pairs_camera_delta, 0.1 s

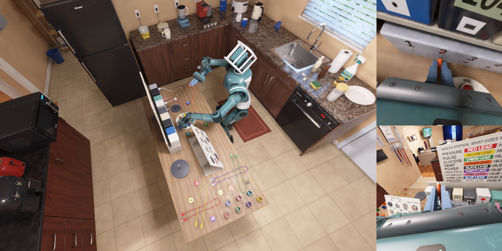R 29 -364 1439, -70 70 -13, -67 -60 43, 11. L -106 34 1722, -56 63 54, -37 -77 51, 11. Base. Camera 1508, -8 -53 -84

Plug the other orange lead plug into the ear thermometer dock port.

R: grip=-11 | L: position x=-6 y=+2 z=-1 rotation rx=+0.0 ry=+0.0 rz=+0.1 grip=-11 | base forward=+0 left=+0 turn_left=+0.0
